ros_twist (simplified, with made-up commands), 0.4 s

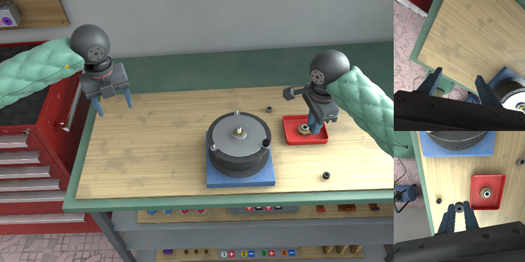R 655 -540 155, 0 0 -100, 99 10 0, 18. L 740 -3 249, 0 0 -100, 23 -97 0, 70. Camera 57 -214 930, 63 0 -77, -10 -99 -8

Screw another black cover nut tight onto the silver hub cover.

right_twist: {linear: {x: 0.112, y: 0.209, z: 0.080}, angular: {x: 0.00, y: 0.00, z: 1.28}}
right_gripper: {position: 0.000}
left_twist: {linear: {x: 0.001, y: -0.001, z: -0.001}, angular: {x: 0.00, y: 0.00, z: 0.00}}
left_gripper: {position: 0.070}
